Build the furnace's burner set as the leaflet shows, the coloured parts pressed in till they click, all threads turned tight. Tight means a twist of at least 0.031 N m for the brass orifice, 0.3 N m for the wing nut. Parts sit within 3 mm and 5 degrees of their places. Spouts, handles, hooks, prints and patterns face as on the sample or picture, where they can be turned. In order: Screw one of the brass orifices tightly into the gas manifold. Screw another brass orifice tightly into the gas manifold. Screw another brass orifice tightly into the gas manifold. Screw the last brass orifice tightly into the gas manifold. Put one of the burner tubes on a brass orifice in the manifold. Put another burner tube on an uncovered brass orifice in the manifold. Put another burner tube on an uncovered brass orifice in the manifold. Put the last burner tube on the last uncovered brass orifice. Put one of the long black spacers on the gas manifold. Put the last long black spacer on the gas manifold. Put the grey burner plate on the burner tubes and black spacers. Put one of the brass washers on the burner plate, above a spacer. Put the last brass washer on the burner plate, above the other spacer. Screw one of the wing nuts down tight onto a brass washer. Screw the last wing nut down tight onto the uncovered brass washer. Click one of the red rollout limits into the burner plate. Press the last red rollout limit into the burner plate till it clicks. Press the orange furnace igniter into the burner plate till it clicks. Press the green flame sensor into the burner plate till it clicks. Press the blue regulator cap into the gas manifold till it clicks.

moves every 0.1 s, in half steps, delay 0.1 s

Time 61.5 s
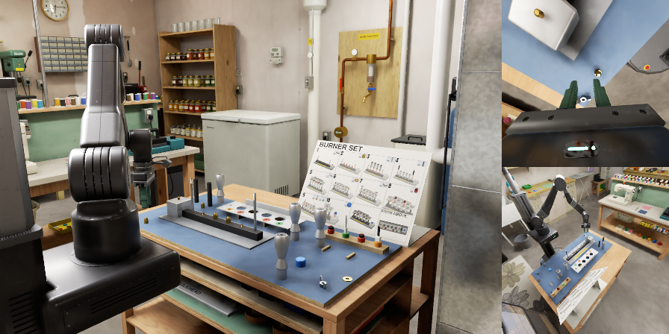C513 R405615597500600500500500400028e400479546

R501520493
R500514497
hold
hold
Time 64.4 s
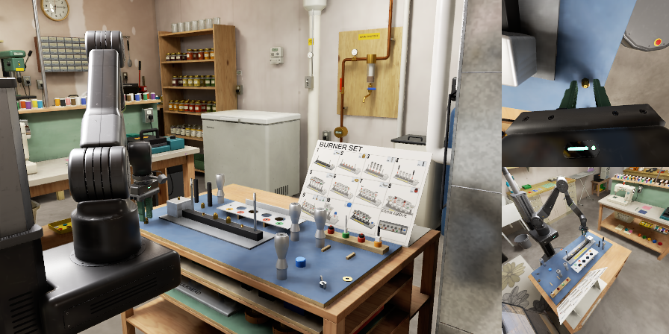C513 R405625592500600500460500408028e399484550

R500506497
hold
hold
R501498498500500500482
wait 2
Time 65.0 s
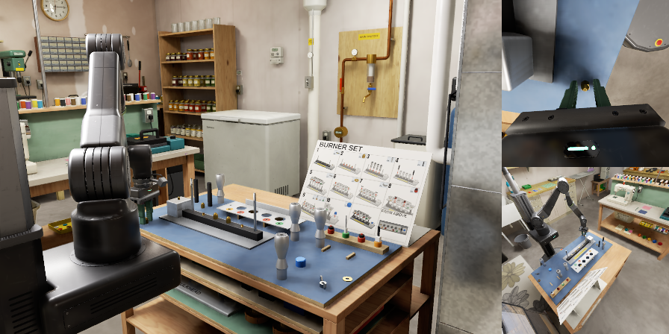C513 R406627592500600500460500408028e399486552

hold
hold
hold
R501496498
R504482498
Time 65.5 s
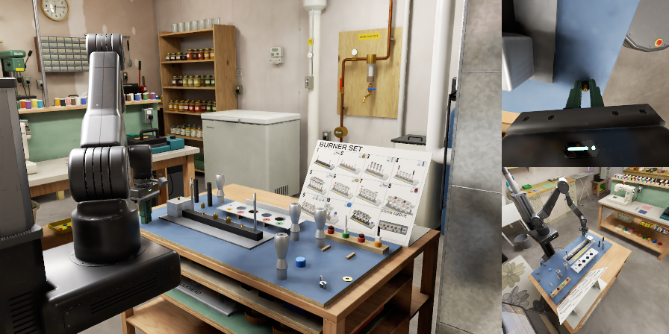C513 R406627592500600500460500408014e399485552

R510462498500496500500
R525442495500490500500
R541428496500486500500
R552420495500482500500
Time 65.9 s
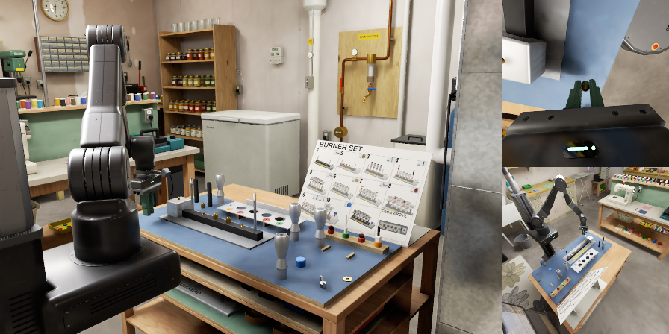C513 R411616592500600500466500406014e403477545

R556418496500478500500
R562418495500478500500
R565420495500476500500
R571426495501474498500
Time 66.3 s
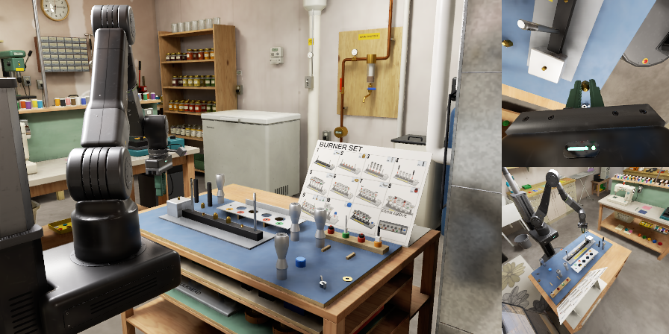C513 R424598591499600500483500401014e413467534

R575432493501474498500
R579442494498472499500
R580456493498470499500
R573480494500472500500
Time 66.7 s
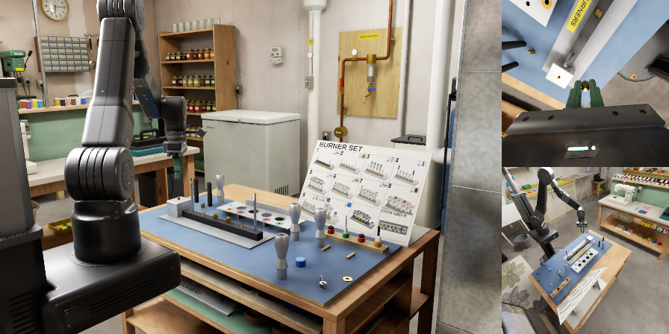C513 R441586590500600500505500400014e421462527

R565504495500476500500
R554536496500482500500
R544560495501484498500
R532580496501488498500
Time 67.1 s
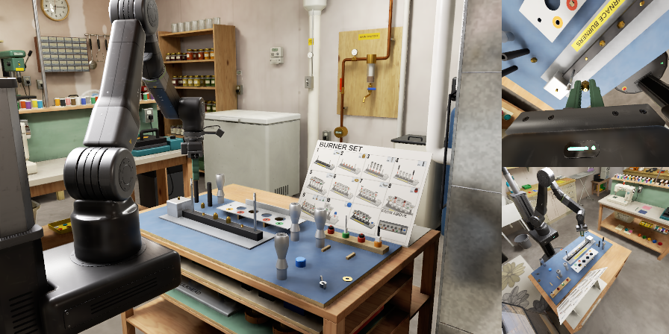C513 R453592590500600500520500402014e428466532

R521588497500492500500
R511584496
R504572495
R500552497501500498500
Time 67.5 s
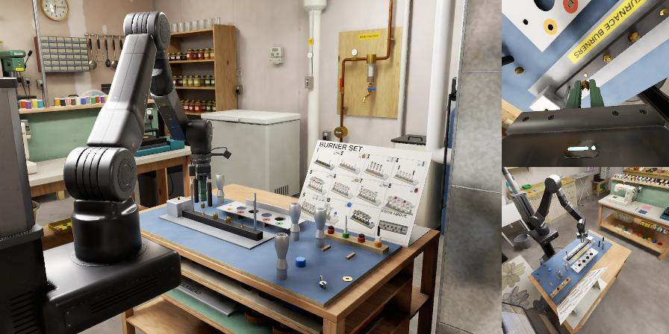C513 R456611589500600500524500403014e431476543

R500536497
R500518497
hold
hold
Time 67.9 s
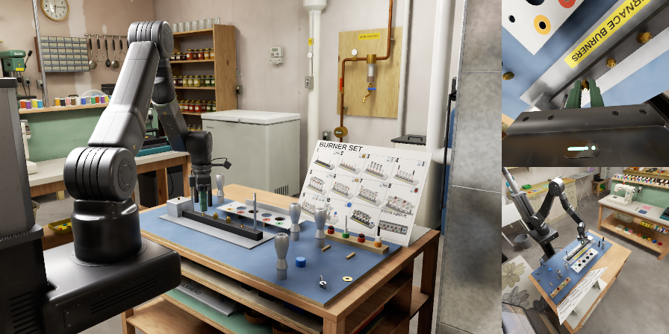C513 R456616589500600500524500403014e432479546

R498504499
R500512500
R501512498
R500510497500508500500
R500506497500544500500
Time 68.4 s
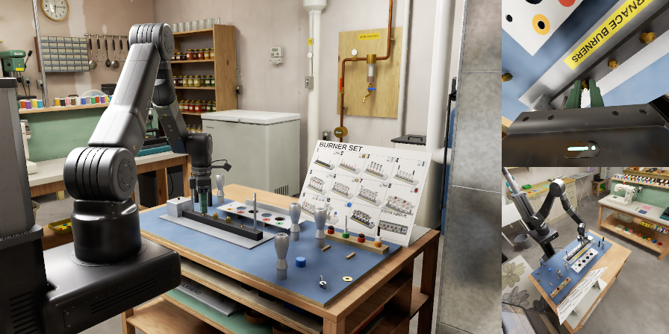C513 R456618590500600500524500403014e432480548

R500502497500584500500
R500500497500604500500
R498500499500608500500
R498500499501608498500
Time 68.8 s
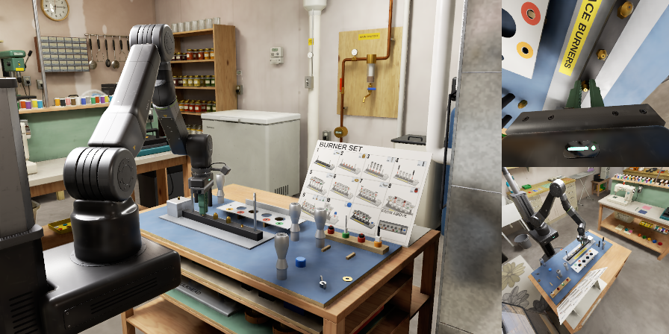C513 R456619589500600499462500408014e432481548

R498500499501600498500
R500500500502564501500
hold
R500500500
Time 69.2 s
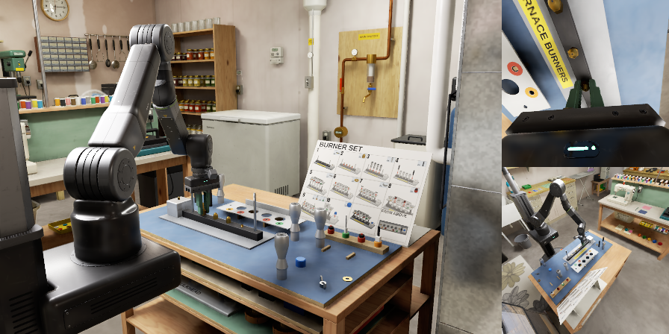C513 R456619589499600500417499445014e432481548

hold
R500500500501500498510
R500500500501500498506
hold
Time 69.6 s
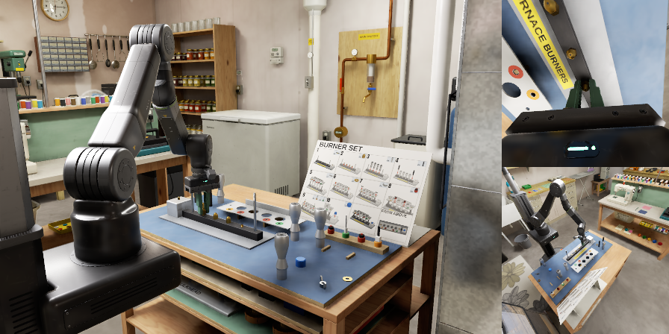C513 R456619589500600500417500445014e432481548

hold
hold
hold
R498496499500500500500
R497486503500508500500
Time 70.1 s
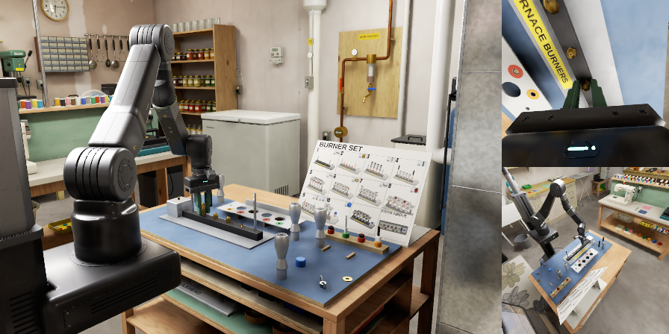C513 R456619589500600500417500445020e432481548

R495476506500516500500
R492482501500512500500
R492494493
R503498481
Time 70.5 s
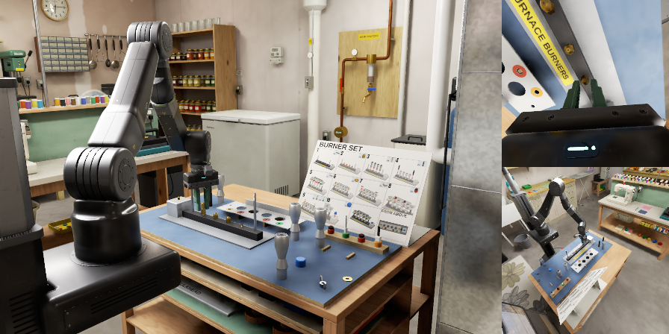C513 R455616590500600500413500451020e431479547

R512498474
R517498477
R516498490
R508500509
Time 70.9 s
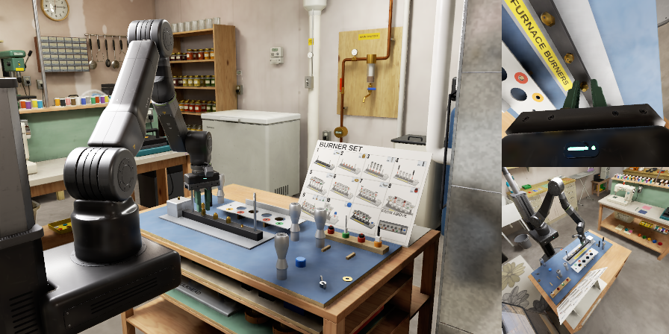C513 R457616587500600500413500451020e433478545

R497500521
R489498525
R485498524
R485498511
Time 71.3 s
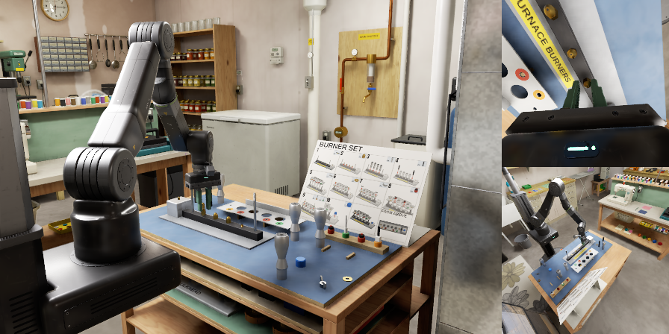C513 R456616591500600499413500451020e431480547

R488498495
R497498479
R508500470
R515500471
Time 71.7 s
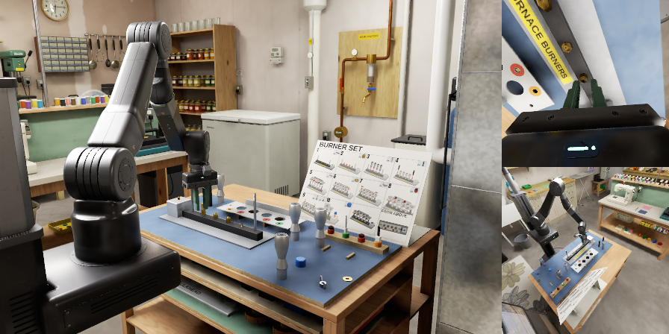C513 R455616590500600500413500451020e431478546

R517500477
R514498496
R508498512
R497500521
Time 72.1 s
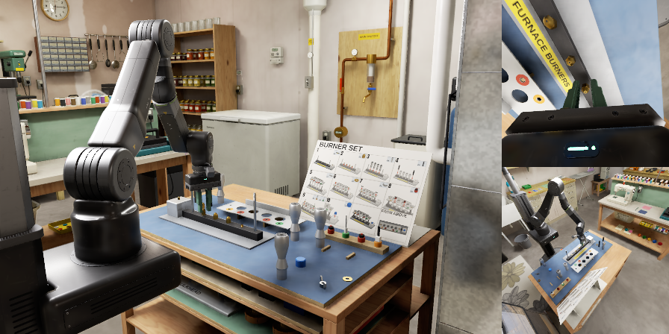C513 R458616588500600500413500451020e433478546

R488500526
R483500523
R484500510
R489500491
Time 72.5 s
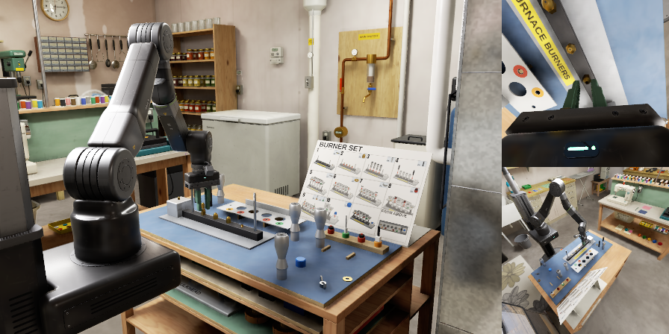C513 R455616592500600500413500451020e431480548

R498498477
R511498472
R516498469
R517498480
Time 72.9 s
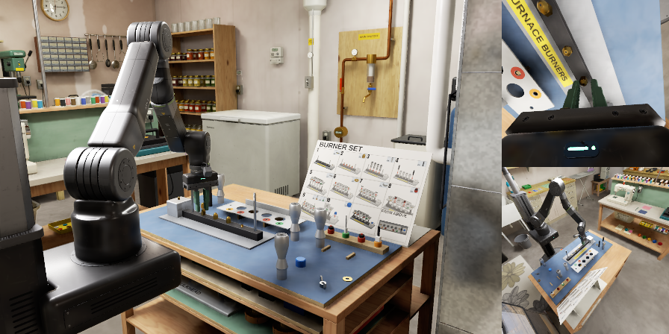C513 R456616588500600500413500451020e432478546

R514498496
R505498515
R495498525
R486498528
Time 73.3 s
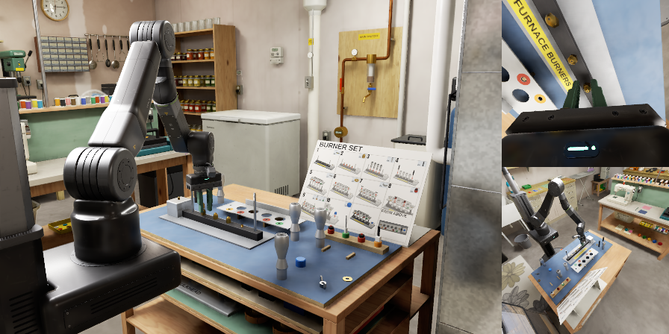C513 R458616588500600500413500451020e433479546

R483498523
R486498507
R491498489
R501498474
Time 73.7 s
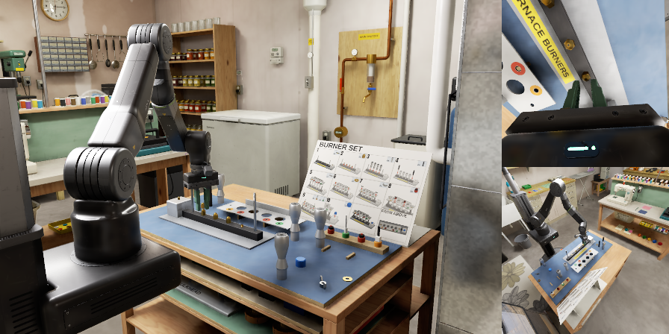C513 R455616592500600500413500451020e431480548

R509500471
R513500479
R511500491
R507498498
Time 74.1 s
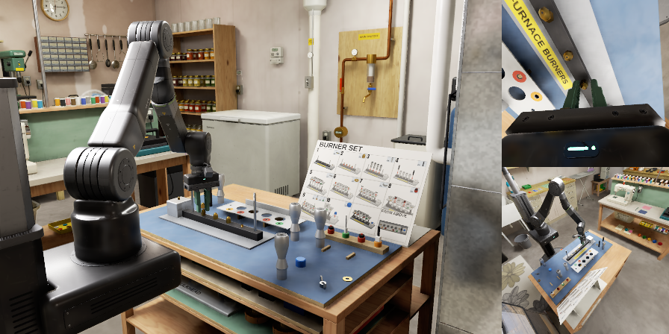C513 R456616588500600500413500451020e432479546

hold
hold
hold
R497498503500474500503
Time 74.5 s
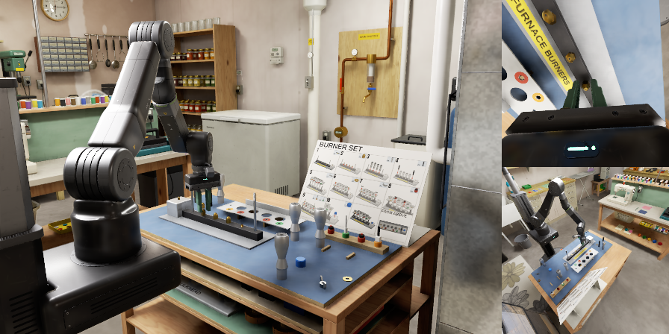C513 R457616588500600500413500451020e432479546

R493500508500448500500
R495510506500440500500
R497518500502442501500
R500512497502464501500
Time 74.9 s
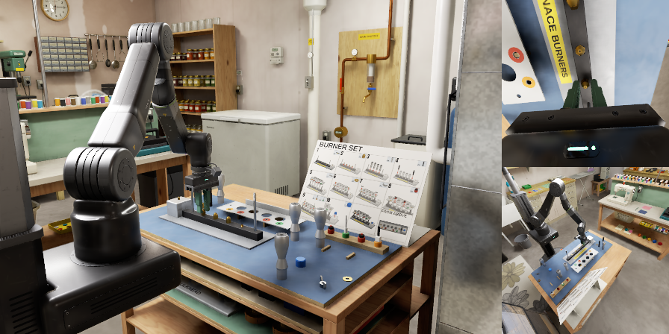C513 R456618589500600500436500424023e432480547

R500502497500488500500
hold
hold
hold
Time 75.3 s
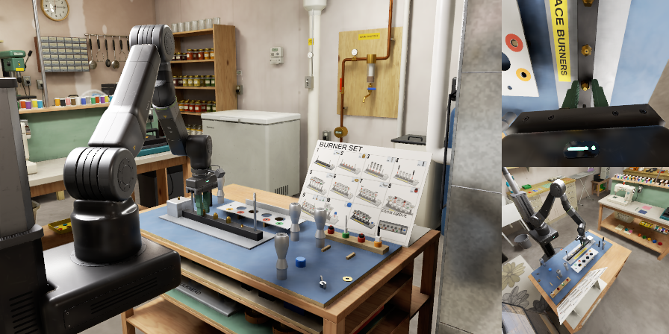C513 R456619589500600500444500417023e432481548

hold
R500498497500500500488
hold
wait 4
R500498497500520500496
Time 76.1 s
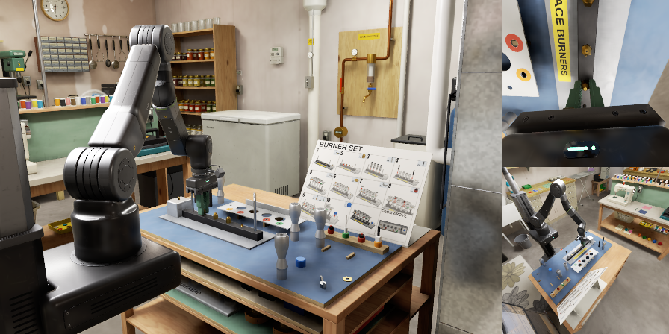C513 R456619589500600500444500417014e432481548

R500498497500554500500
R500498497500578500500
R500498497500586500500
R501498496500586500500
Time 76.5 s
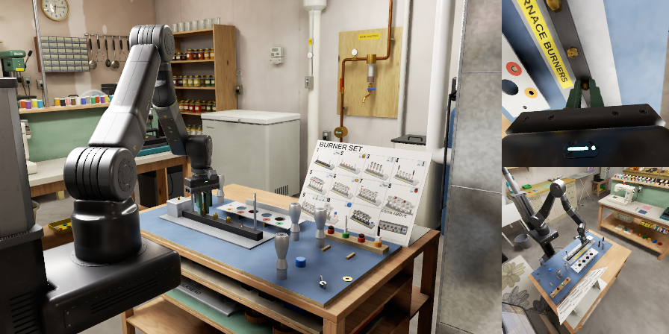C513 R456619589500600500411500455014e432481548

R501498496500586500500
R501498496500566500500
R501498496500532500500
hold
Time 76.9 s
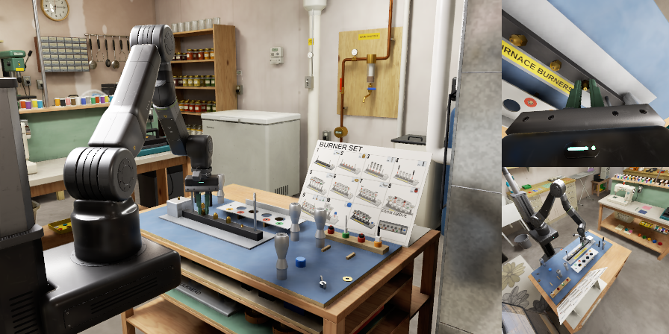C513 R456619589500600500400500499014e432481548

hold
R500498497500498500510
R500498497500498500509
hold
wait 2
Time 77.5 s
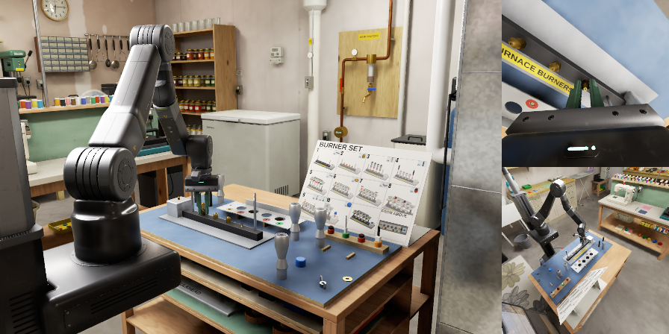C513 R456619589500600500400500500018e432481548

hold
R501498498501494498500
R500498497501460498500
R500498497500424500500
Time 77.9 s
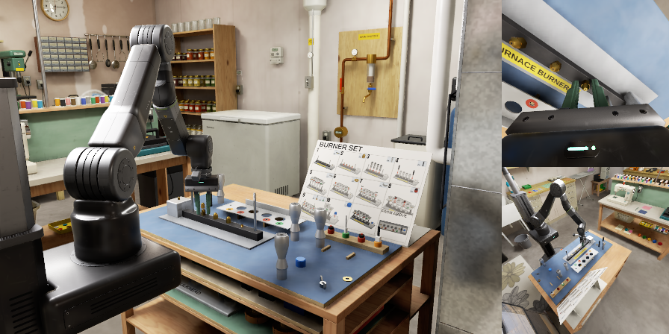C513 R456619589500600500400500495023e432481548

R501498498500408500500
R501498498500404500500
R500498497500404500500
R500498497500404500500
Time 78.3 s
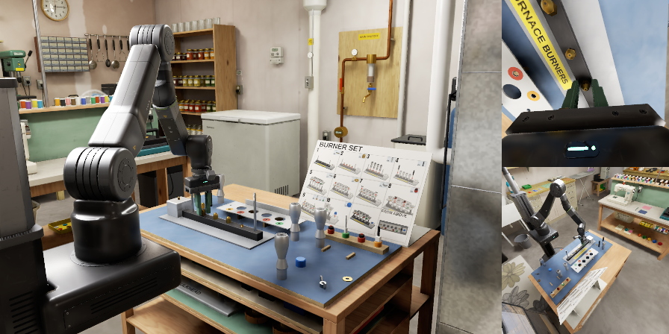C513 R456619589500600500421500439023e432481548

R500498497500404500500
R498498499500404500500
R498498499500404500500
R501498498500412500500
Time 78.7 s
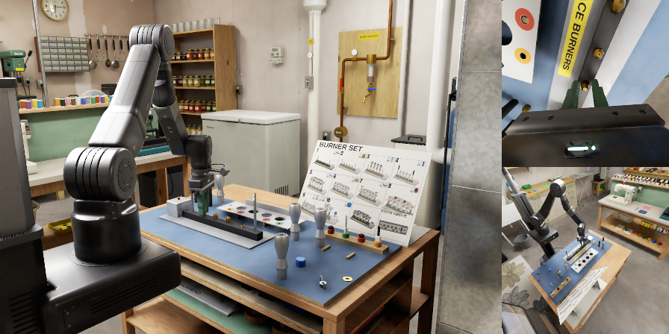C513 R456619589500600500481500402023e432481548

R501498498500446500500
R500500497500480500500
R500500497
hold
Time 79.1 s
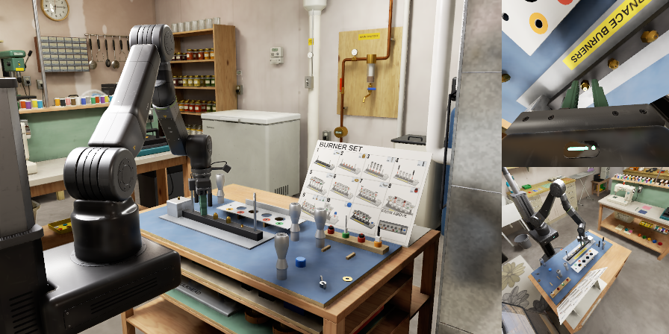C513 R456619589500600500524500403023e432481548

R500498497500502500488
R500498497
hold
hold
